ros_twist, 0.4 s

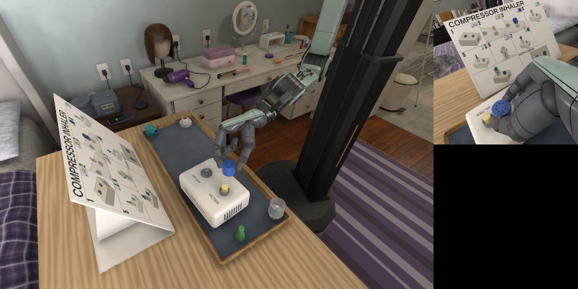R 546 403 136, 31 66 -68, 90 -43 0, 15, tips 22 33 148, 21 80 150, 8 54 76, -13 52 68. Camera 659 808 574, -14 -74 -66, -98 19 0

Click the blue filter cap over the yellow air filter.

twist: {linear: {x: 0.017, y: 0.040, z: -0.002}, angular: {x: 0.00, y: 0.00, z: 0.00}}
gripper: {position: 0.000}
thumb: {thumb_x: -0.004, thumb_y: 0.000, thumb_z: 0.000}
index: {index_x: 0.000, index_y: 0.000, index_z: 0.000}
middle: {middle_x: 0.000, middle_y: 0.000, middle_z: 0.000}
ring: {ring_x: 0.000, ring_y: 0.000, ring_z: 0.000}
